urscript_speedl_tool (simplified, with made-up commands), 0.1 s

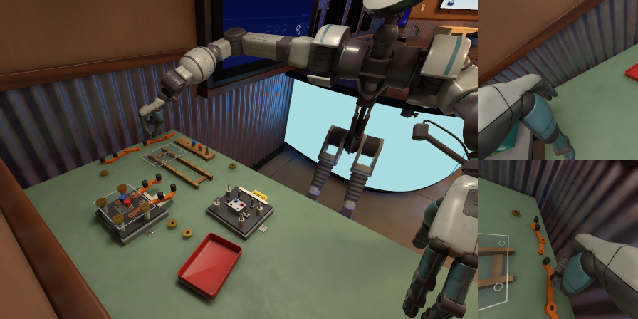R -388 546 1012, -1 100 -1, -98 -1 -20, 3, tips 21 41 153, 24 73 155, 9 55 79. L 311 359 222, -1 100 0, 55 1 84, 119, tips 21 14 152, 30 -130 154, 6 -130 154. Base. Camera 600, 2 56 83, 100 -4 0

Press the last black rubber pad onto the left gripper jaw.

right: speedl(in_tool([-0.002, 0.000, 0.017, 0.00, 0.00, 0.00]), a=5)
right: rq_move(255)
right: set_thumb([0.000, 0.000, 0.000])
right: set_index([0.000, 0.000, 0.000])
right: set_middle([0.000, 0.000, 0.000])
left: speedl(in_tool([0.000, 0.000, 0.000, 0.00, 0.00, 0.00]), a=5)
left: rq_move(0)
left: set_thumb([0.000, 0.000, 0.000])
left: set_index([0.000, 0.000, 0.000])
left: set_middle([0.000, 0.000, 0.000])
set_base([0.000, 0.000, 0.00])
